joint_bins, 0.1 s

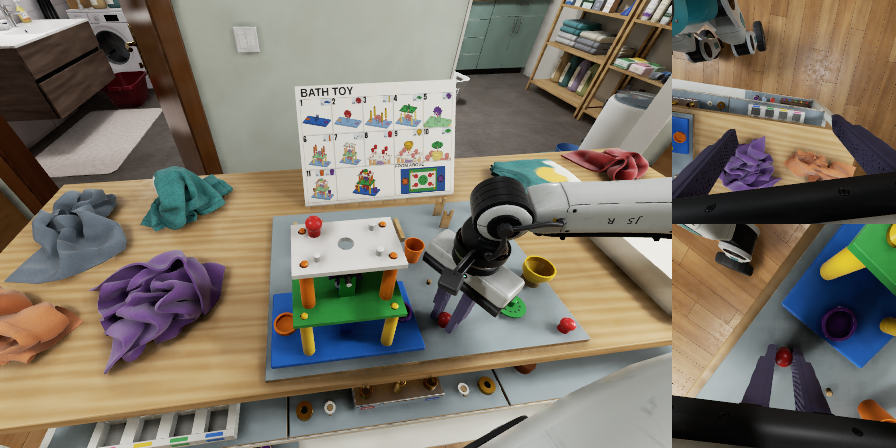R joints 87 80 -105 131 -103 77 -51, 318 -325 31, 1 0 -100, 97 23 1, 21. L joints 142 67 -104 111 -58 115 -132, 330 329 355, 0 0 -100, 0 100 0, 128. Torso joints 386. Base. Head -24 43. Camera 146 -34 521, 67 -30 -68, -41 -91 0

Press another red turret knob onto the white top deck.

134 131 135 132 137 137 128 0 128 128 128 128 128 128 128 255 128 128 128 128 128 128
